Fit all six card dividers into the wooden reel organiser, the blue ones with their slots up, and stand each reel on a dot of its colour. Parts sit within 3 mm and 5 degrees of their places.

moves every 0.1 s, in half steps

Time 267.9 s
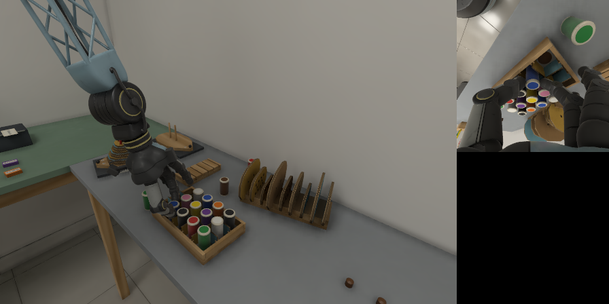C527 R463601372530595505500495600027t500474675i530595676m500524678r470594676e402428348

Rt500499500m500501500
Rt500498500i500502499m500501500r500502499
Rt500494500i500504498m500505500r500504498
Rt500488501i500516492m500510500r500515492
Rt500487501i500520489m500508500r500517491
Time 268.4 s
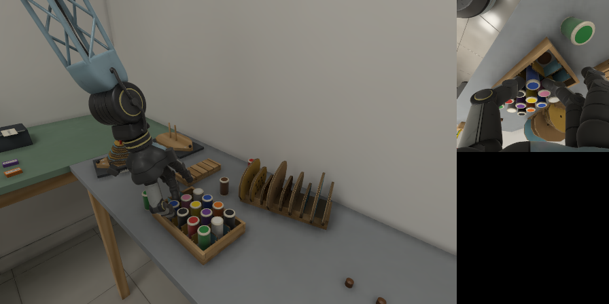C527 R463601372530595505500495600034t500472675i530600673m500529678r470599674e402428348

Rt500486501i500516490r500516490
Rt500491501i500514490m500501500r500515489
Rt500500501i500510492r500512490
R500490500t500504500i500507494r500509493
R500474500r500505496
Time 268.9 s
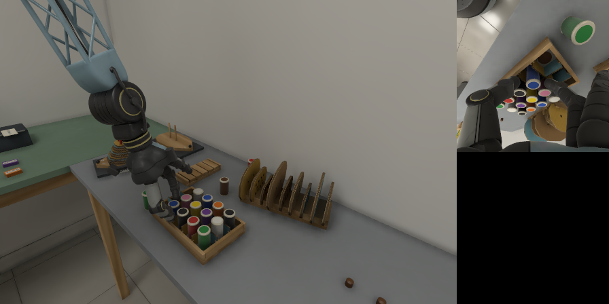C527 R463600372530595505500495600048t500463676i530620661m500534678r470623658e402428348

R497452501500506504500i500503497
R494436504500516509500i500503497
R482430518501524516500i500503497
R460434536500528518500e484460456
R438452552502530519500i500503497e473478478
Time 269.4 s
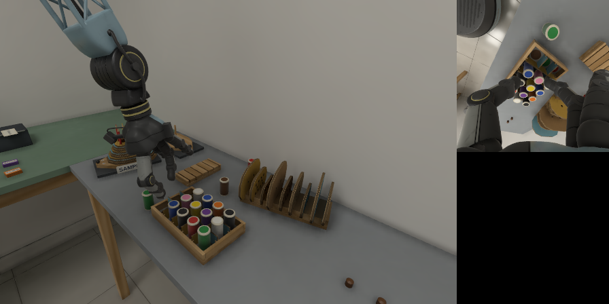C527 R457584377520598501518495598046t500464676i530618663m500534678r470624657e401417337

R419480563502528519500i500503497
R426512559502528519500
R442540549504528518500
R461556534507528517500
R479558516507528517500i500506495
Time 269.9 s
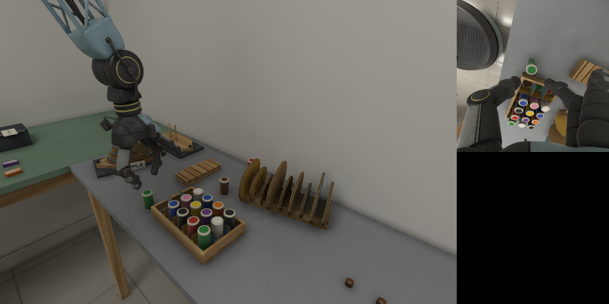C527 R442589388508600501540496592046t500464676i530616665m500534678r470624657e400421341

R493548505506522514500
R500534500
R501520498i500505496
Ri500505496
Ri500505496
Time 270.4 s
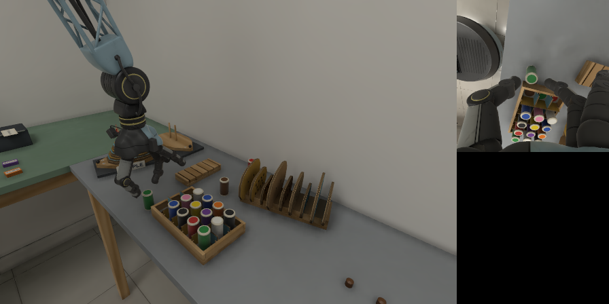C527 R441597389502600503549497587046t500464676i530621661m500534678r470624657e408425344

Ri500504496
R500500500
hold
hold
R501512498t500503500m500497500
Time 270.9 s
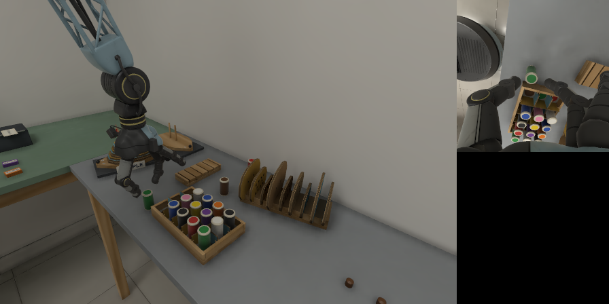C527 R441597389502600503549496587046t500464676i530624657m500533678r470624657e408425344

R500522496t500505500m500495500
R500530496m500495500
R500526496t500505500m500495500
R501520498t500505500m500495500
R500510500t500505500m500495500
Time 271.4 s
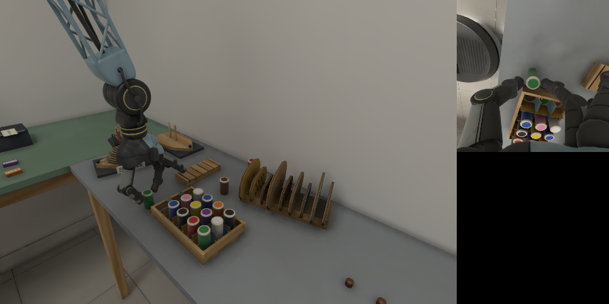C527 R441604389502600503549497587032t500471676i530624657m500526678r470624657e411429347

R500504500t500505500m500495500
Rt500505500m500495500
Rt500505500m500499500
Rt500502500i500499501m500496499
Rt500504498i500495505m500491497r500495504
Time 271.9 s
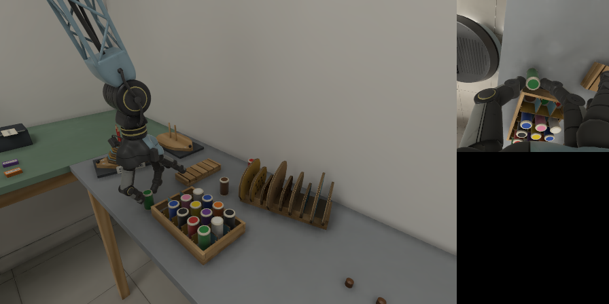C527 R441604388502600503549497587026t500475676i530624657m500524678r470624657e411429348

Rt500506497i500493506m500487495r500493506
Ri500493506m500488496r500492506
R500498500t500508498i500492506m500488496r500492506
R500486500i500492506r500492506
R500472500i500492506r500492505
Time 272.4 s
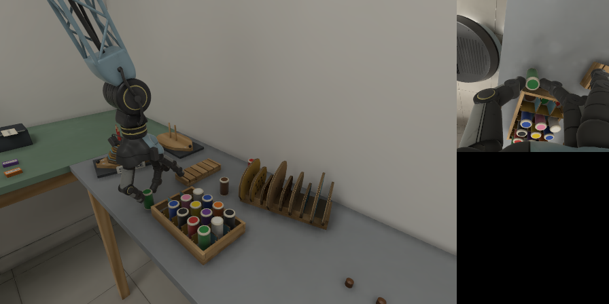C527 R441602389501600503549497587024t500475676i530613667m500522678r470612667e411429347

R503452499500506500500i500492505r500492505
R507438499500512500500i500492505r500492505
R523422498500516500500r500492505
R545420496500518500500i500494503r500492505
R568440494500520500500r500492504
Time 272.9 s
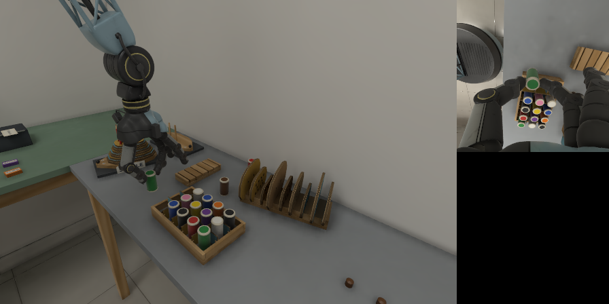C527 R447585388502600504559496581024t500475676i530602673m500522678r470600674e406419338

R581470494497520501500i500496502e518500496
R579494495497520501500i500495502e522514509
R564502496500518500500r500498501e522516513
R543508495501512498500e520512510
R526510497i500497501
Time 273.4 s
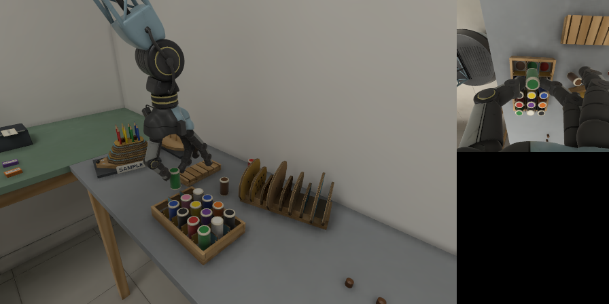C527 R463584387502600503570497572024t500475676i530596675m500522678r470595676e412420339

R510510498
hold
hold
hold
hold
R500514500497500501500
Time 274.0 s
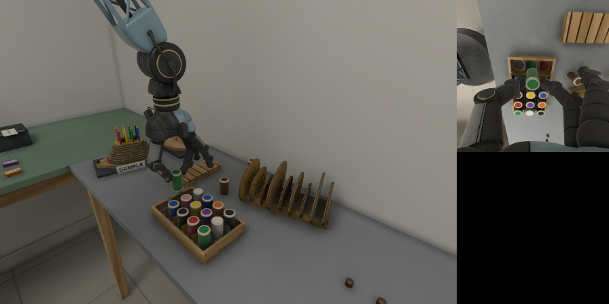C527 R464585387502600503570496572024t500475676i530594676m500522678r470595676e413421339

R500530500
R499548502497500501500
R501554503
R500552500
R502544501500500500500
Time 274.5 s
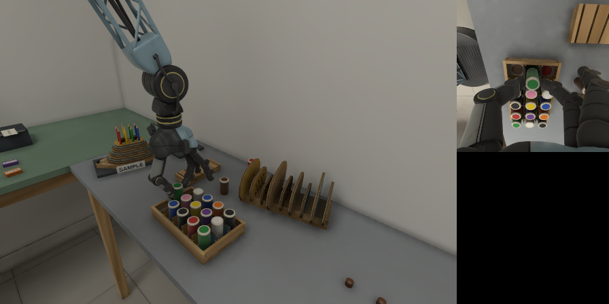C527 R464596387502600501570498572024t500475676i530594676m500522678r470595676e416428346

R500532500
R500520500
R499510497
hold
hold
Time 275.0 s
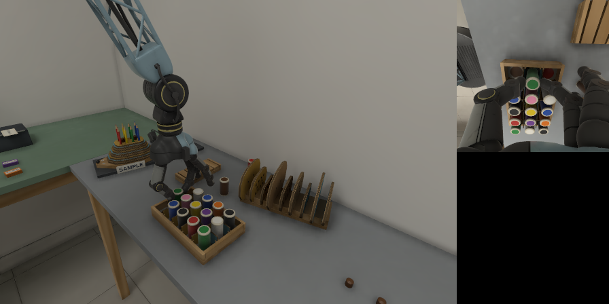C527 R464601387502600501570498572024t500475676i530594676m500522677r470595676e419431348

R500502500
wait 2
Rt500504499m500494499
Rt500501500m500499500
Rt500499500m500501500
Rt500499500
Rt500499500m500501500
Rt500498500
Rt500495500i500502499m500505500r500502499
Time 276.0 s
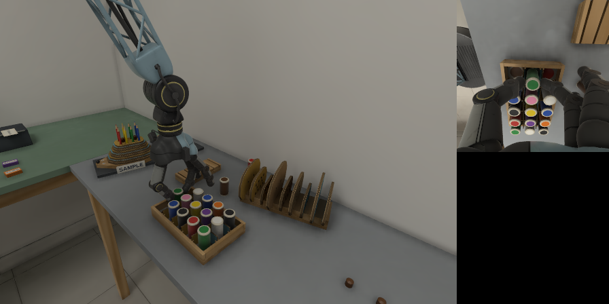C527 R464601387502600501570498572028t500473676i530594676m500524678r470595676e419431348

Rt500491500i500515492m500509500r500515492
Ri500520489r500517491
Rt500495500i500517490r500516490
Ri500514490r500514490
Ri500512491r500512491
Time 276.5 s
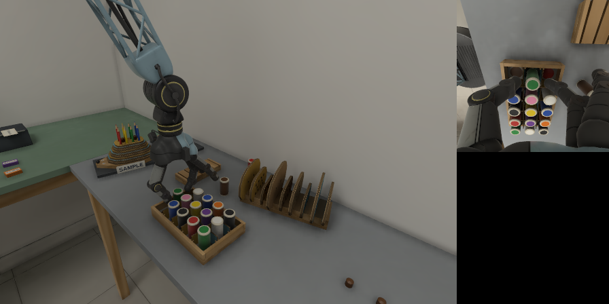C527 R464601387502600501570498572045t500465676i530617663m500533678r470617664e419431348

R500490500r500510492
R500474500i500505496
R508456506498498499500
R521448515497492496500i500501499
R545454531495486493500r500501499
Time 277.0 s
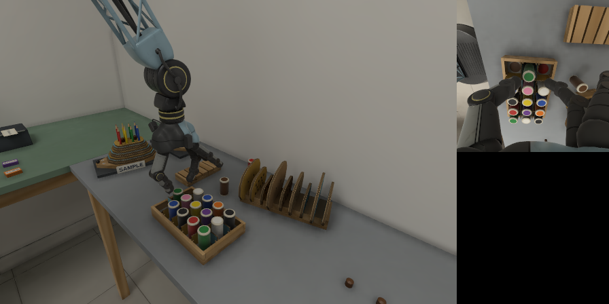C527 R466592389503600500567498574046t500464676i530624657m500533678r470624657e416428345

R567466545495484493500
R581482556495484493500e509536531
R590494561495486493500
R584506560496484491500
R578516555497484492500
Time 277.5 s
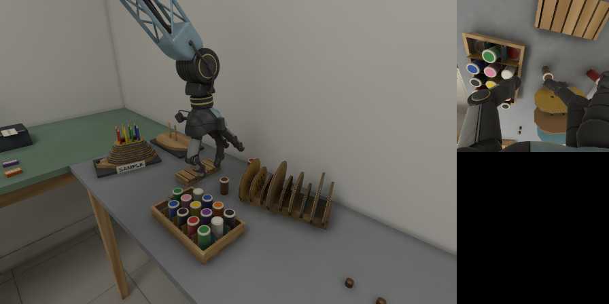C527 R487590403510599496556498583046t500464676i530625657m500533678r470625657e419436352

R562524542497484492500
R544532529497486492500
R524534519499488493500
R512528508
R504518500
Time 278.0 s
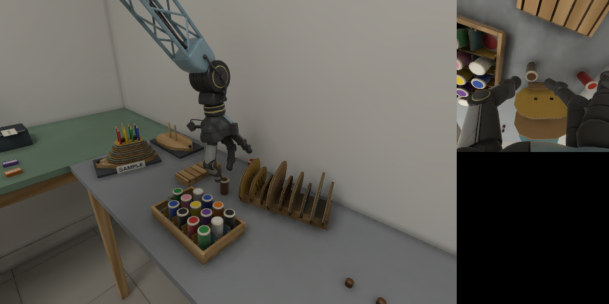C527 R496597408514599495548498588046t500464676i530625657m500533678r470625657e423446358

R501508498
R498502499501500498500
hold
hold
hold
R501510498t500502500m500499500
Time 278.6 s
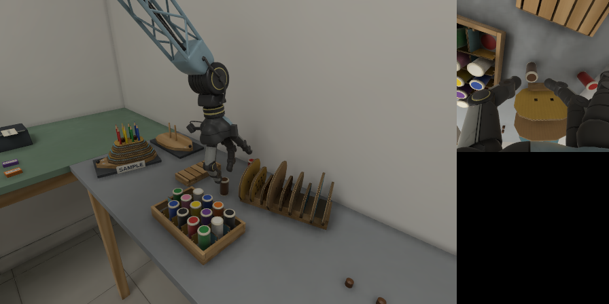C527 R495597408515599495548497588046t500464676i530625657m500533678r470625657e423447358

R500522496t500506500m500495500
R500530496
R499528497t500506500m500495500
R500520500t500506500m500495500
R500512500t500505500m500495500
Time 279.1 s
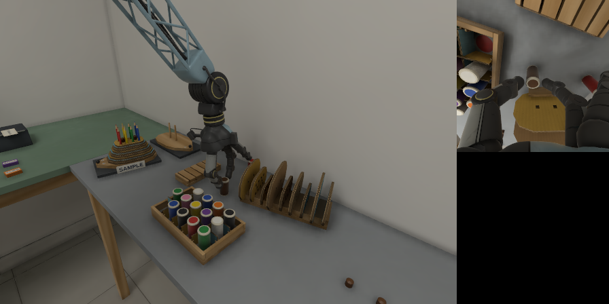C527 R495603408515599495548497588033t500471676i530625657m500527678r470625657e425450360

Rt500505500m500495500
Rt500505500m500495500
Rt500501500m500499500
Rt500503498i500498502m500495498r500498502
Rt500506497i500493506m500490496r500493506
Rt500508497m500488496
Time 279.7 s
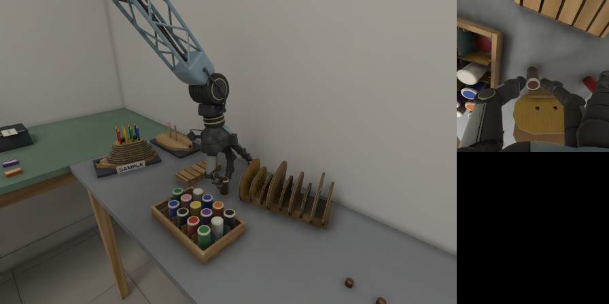C527 R495604408515599495548497588026t500475676i530624658m500524678r470624657e425451360

Ri500492506r500493506
R500498500i500492506r500492506
R500486500i500492506r500492506
R498472499i500492505r500492506
R496452496500494500500i500492505r500492505
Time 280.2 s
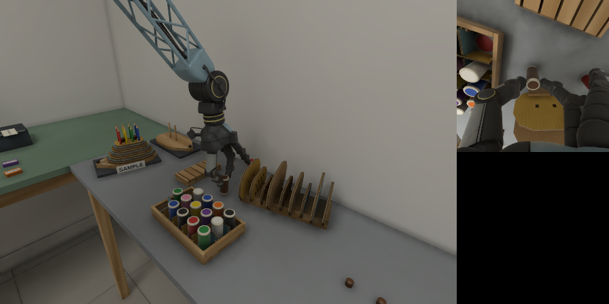C527 R495602408515599495548497588025t500475675i530612667m500523677r470612667e424449359

R487440489500486500500i500492505r500494504
R472428479500480500500i500492505r500498501
R453428465500478500500i500493504r500497502e463424453
R431442450500476500500
R416460440499476502500
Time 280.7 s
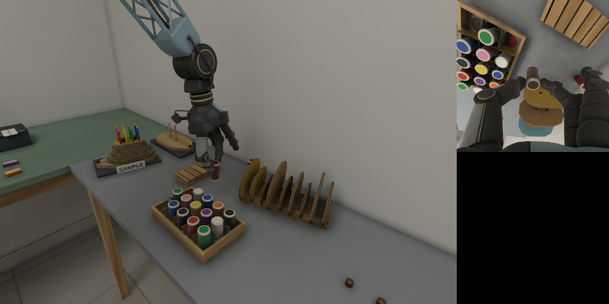C527 R486585401516599499533496594025t500475675i530599675m500523677r470605672e417432348

R408480434497476501500
R408492434497476501500i500498500r500501499
R411500437498474499500
R421502443499476502500i500498501r500500499
R433504451499476502500i500498501r500498501
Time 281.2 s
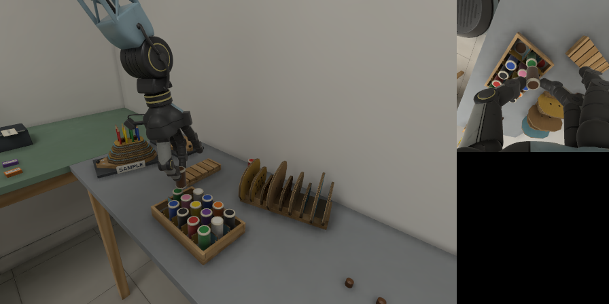C527 R466583387517599502513496599025t500475675i530597675m500523677r470604672e409418337

R448506461497478501500r500496502
R465508476r500495503
R480510486499496502500
hold
R499502497
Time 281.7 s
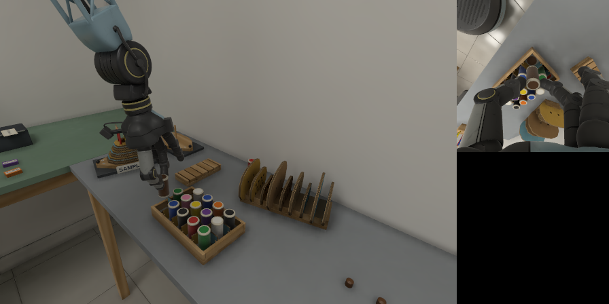C527 R456585379515599503501497600025t500475675i530595676m500523677r470598675e407415334

hold
hold
hold
R500512500
R500524500501500498500
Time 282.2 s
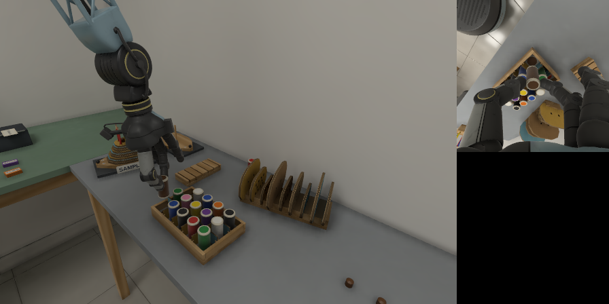C527 R455586379515599503501497600025t500475675i530595676m500523677r470598675e408416334

R500536500
R500542500503500499500
R500546500
R501546498
R500538500
